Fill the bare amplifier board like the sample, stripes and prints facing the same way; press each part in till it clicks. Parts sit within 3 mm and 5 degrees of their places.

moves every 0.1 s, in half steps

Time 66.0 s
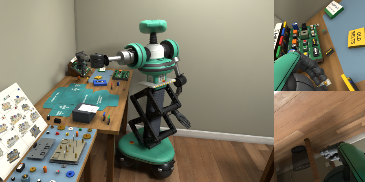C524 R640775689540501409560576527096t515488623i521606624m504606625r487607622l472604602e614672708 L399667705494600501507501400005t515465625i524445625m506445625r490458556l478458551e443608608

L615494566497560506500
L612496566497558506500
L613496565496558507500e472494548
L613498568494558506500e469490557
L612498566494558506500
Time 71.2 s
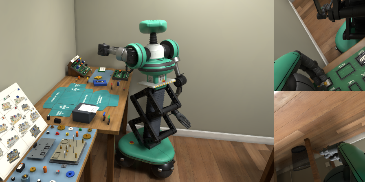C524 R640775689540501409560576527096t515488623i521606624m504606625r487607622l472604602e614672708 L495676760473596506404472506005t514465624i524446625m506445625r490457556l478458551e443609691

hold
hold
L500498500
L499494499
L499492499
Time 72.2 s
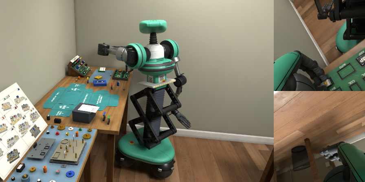C524 R640775689540501409560576527096t515488623i521606624m504606625r487607622l472604602e614672708 L495675760473596505404472505005t514465624i524446625m506445625r490457556l478458551e442608691

L500502500507494496500
L499504499506494497500
hold
L500506500
L501506501e501496501
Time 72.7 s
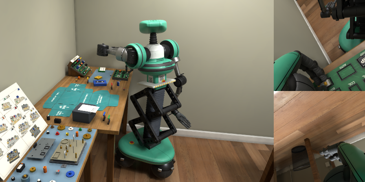C524 R640775689540501409560576527096t515488623i521606624m504606625r487607622l472604602e614672708 L495675760474596507403474501005t514465624i524446625m506445625r490457556l478458551e441609689

L500506500500496500500
L500504500500494500500
L500502500500500500500
L500502500500510500500
L500502500500508500500
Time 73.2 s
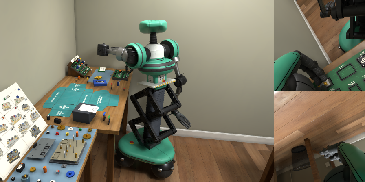C524 R640775689540501409560576527096t515488623i521606624m504606625r487607622l472604602e614672708 L495676760474596508404474503005t514465624i524446625m506445625r490457556l478458551e441609690

L500502500500500500500
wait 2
Lt502491497i498504498m500504498
Lt501497499i499501499m500501499
Lt500501500i500499500m500499500
Lt500501500i501499500m500498500
Lt500502500i501498500m500498500
Lt500502500i500497500m500497500
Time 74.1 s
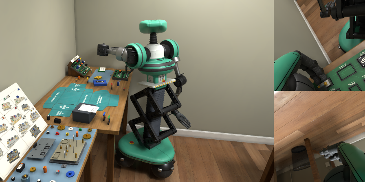C524 R640775689540501409560576527096t515488623i521606624m504606625r487607622l472604602e614672708 L495676760474596508404474502008t514467624i524444625m506444625r490457556l478458551e441609690

Lt500506500i500493501m500492501r500501501l500501501
Lt501508500i500491501m500488501r500501502l500500503
Lt501505500m500491500r500502506l500501504
Lt501500500i500493501m500497500r500501504l501502506
L500498500i500494501
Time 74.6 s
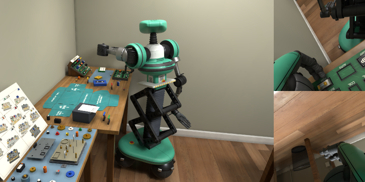C524 R640775689540501409560576527096t515488623i521606624m504606625r487607622l472604602e614672708 L495676760474596507403474502024t515474624i524437625m506433625r490459561l478460555e441609690

L500490500i500494501r500502503l500500502
L500482500i500494501r500502503l500500502
L500478500i500499500r500501503
L500480500i500502500
Lr500499501
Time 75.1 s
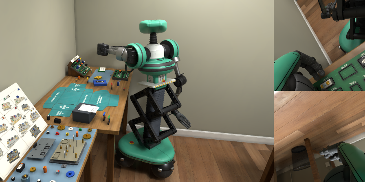C524 R640775689540501409560576527096t515488623i521606624m504606625r487607622l472604602e614672708 L495673760474596508404474502025t515473624i524432626m506433625r490461565l478460559e441608689

Lr500499501l501501501
Lr500499501
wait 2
Lt500495500i500506500m500505500
hold
Lt500495500i500507500m500506500
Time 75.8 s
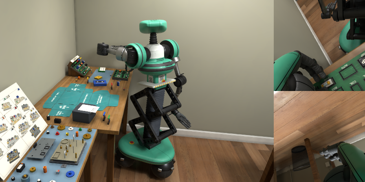C524 R640775689540501409560576527096t515488623i521606624m504606625r487607622l472604602e614672708 L495672760474596507404474502016t515469624i524438626m506437626r490460566l479461560e441607689

Lt500496500i500507500m500506500
Lt500496500i500507500m500506500
Lt500496500i500507500m500506500
Lt500496500i500506499m500506499
Lt500495500i500504499m500505500
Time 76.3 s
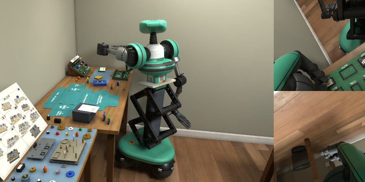C524 R640775689540501409560576527096t515488623i521606624m504606625r487607622l472604602e614672708 L495672760474596507404474502000t515462624i524449626m506447625r490460566l479461560e441607689

L497498500497500492500t500495500m500503500
L490498501494502477500t500495500
L483498503490504467500t500496499i499502499m500502499l500500499
L482500501489504463500t500492497i499504498m500504498r500500498l500500498
L484504501490504470500t500494497r500500497l501500497e500528494
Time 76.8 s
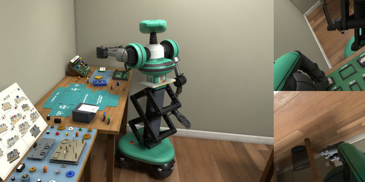C524 R640775689540501409560575527096t515488623i521606624m504606625r487607622l472604602e614672708 L493672760496600501400496505000t515458624i524450625m506450625r490460565l479461559e440614687

L493510501494502483500t500496499i499502500m500502499r500500497
L500514500t500497499r500500497l501500497
L504518499i499502499r500499498l500499498
L501524499
L500532500
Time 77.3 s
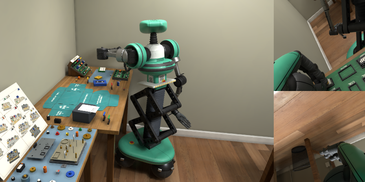C524 R640775689540501409560576527096t515488623i521606624m504606625r487607622l472604602e614672708 L493673760501600500400501506000t514460625i523453624m506452624r490459561l479460555e441616687

L497532500
L496532501
L493522501
L492504503
L493486501i501498501
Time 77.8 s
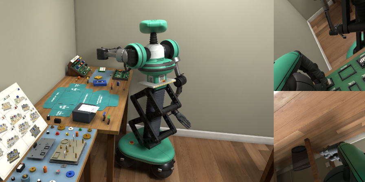C524 R640775689540501409560576527096t515488623i521606624m504606625r487607622l472604602e614672708 L493673760501600500400501506000t514460625i523452624m506451624r490459561l479460555e441616687

L494468500e496478499
L499458499
L501462499r500500499
L503476500
hold
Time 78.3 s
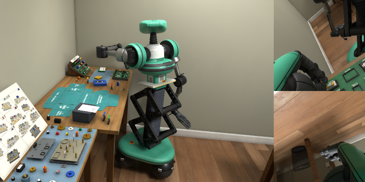C524 R640775689540501409560576527096t515488623i521606624m504606625r487607622l472604602e614672708 L493666760500600500400500506000t515459624i524450625m506450625r490459560l479460555e440612687

hold
hold
L486500497500486500500t500498499i499500500m500499500r500500501
L472500494500470500500t500505500i501492501m500492501r500500502l500500502
L456500490500452500500t500514500i501487500m501484500r500501503
L448500487500442500500t500516500i501482500m500483500r500501503e469488429
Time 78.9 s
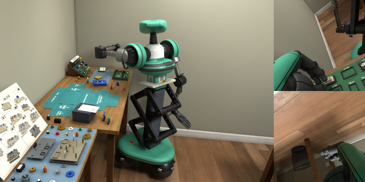C524 R640775689540501409560576527096t515488623i521606624m504606625r487607622l472604602e614672708 L488666759500600500401500488006t515464624i524443626m507442625r490460562l479460557e437612681

L442500487500436500500i499487500r500500502l500500502e470482425
L441502489501434501500i499493500r500500502
L442504487501434501500
L442504487500434500500r500500501
L442504487500434500500l500501501
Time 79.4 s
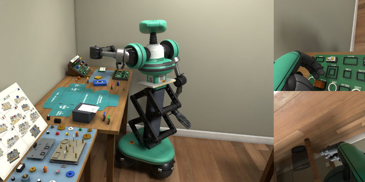C524 R640775689540501409560576527096t515488623i521606624m504606625r487607622l472604602e614672708 L473667756500600500423500436030t515476624i524431625m507431625r490460565l478460559e431609662

L441508489500434500500e493480442
L442510487500434500500e497478452
L443514489500436500500e499482456
L446516489500438500500
L449522489500444500500
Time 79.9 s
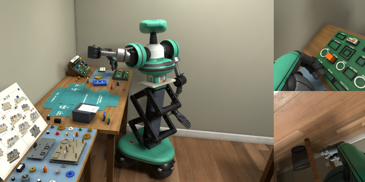C524 R640775689540501409560576527096t515488623i521606624m504606625r487607622l472604602e614672708 L459670753500600500468500405030t515476624i524431625m507431625r490460566l478461560e430605650

L460522492500454500500
L472524494501468501500
L486518497499482501500
L493512499
hold
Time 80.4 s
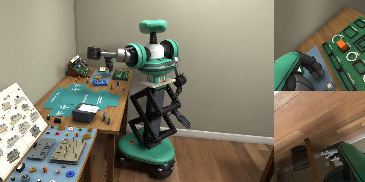C524 R640775689540501409560576527096t515488623i521606624m504606625r487607622l472604602e614672708 L452674752500600500493500400030t515476624i524431625m507431625r490460566l478461560e430606648

hold
hold
L503518500503500500500
L504536499503498500500
L503542497
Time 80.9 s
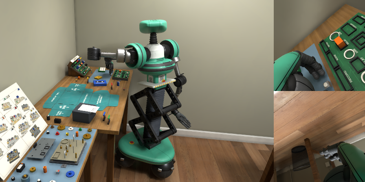C524 R640775689540501409560576527096t515488623i521606624m504606625r487607622l472604602e614672708 L453679752500600501494501400030t515476624i524431625m507431625r490460566l478461560e430608648

L501530499
L501522499
L500512500e500498506
L500506500
hold
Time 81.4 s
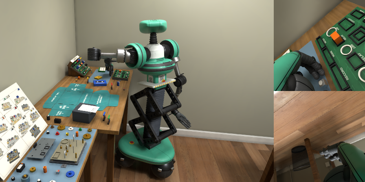C524 R640775689540501409560576527096t515488623i521606624m504606625r487607622l472604602e614672708 L453683752500600501494501400030t515476624i524431625m507431625r490460566l478461560e430609649

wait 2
Lt500498500i500502500m500503500
Lt500496500i500505500m500505500
hold
Lt500497500i500505500m500505500
Lt500497500i500505500m500505500
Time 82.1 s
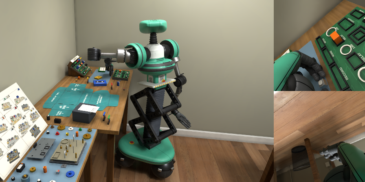C524 R640775689540501409560576527096t515488623i521606624m504606625r487607622l472604602e614672708 L453683752500600501494501400021t515472624i524436625m507436625r490460566l478461560e430609649

Lt500497500i500505500m500505500
Lt500497500i500505500m500505500
Lt500497500i500505500m500505500
Lt500496500i500505500m500505500
Lt500501500i500502500m500501500
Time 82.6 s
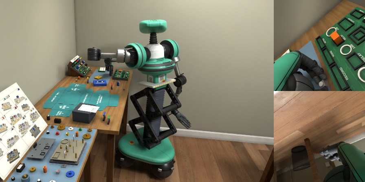C524 R640775689540501409560576527096t515488623i521606624m504606625r487607622l472604602e614672708 L453683752500600501494501400012t515469624i524442626m507443626r490460566l478461560e430609649

Lt500495499i499502499m500502499
Lt501490497i499503498m499503498r500499498l501499498
L500498500t501487496i499504498m499505497r500500497
L500492500i499505498l501499497
L500482500t501489497i499507498m500506497r500500497
